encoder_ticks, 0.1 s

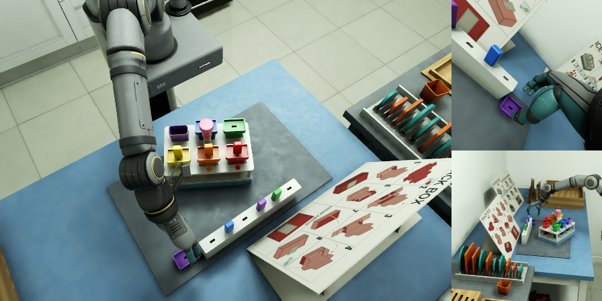R joints 30 53 6 61 19 33 -39, 637 -223 88, -1 0 -100, 100 -3 -1, 46, tips 12 10 104, 18 69 105, 4 69 105. Torso joints 545. Base. Camera 817 -258 785, -40 29 -87, 56 83 2
2385,2656,2116,2747,2269,2427,1603,46,12,10,104,18,69,105,4,69,105,545,0,0,2048

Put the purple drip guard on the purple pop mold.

2398,2749,2131,2674,2270,2411,1570,46,12,10,104,18,69,105,4,69,105,545,0,0,2048
